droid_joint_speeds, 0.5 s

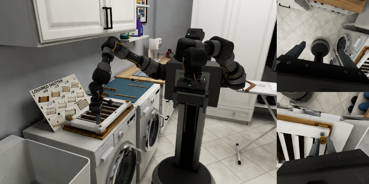R joints -45 143 12 97 -41 29 -156, 520 -472 104, 0 0 -100, 91 41 0, 23. L joints 133 -16 -147 46 -73 76 141, 606 59 336, 0 0 -100, 0 -100 0, 110. Torso joints 690. Base. Camera 1359 151 692, -85 -37 -37, -40 92 0

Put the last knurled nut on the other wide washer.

[-0.08, -0.07, 0.13, 0.02, -0.10, -0.10, -0.01, 0.84, 0.00, 0.00, 0.01, 0.00, -0.01, -0.01, 0.00, 0.00, 0.002, 0.000, 0.000, 0.000]
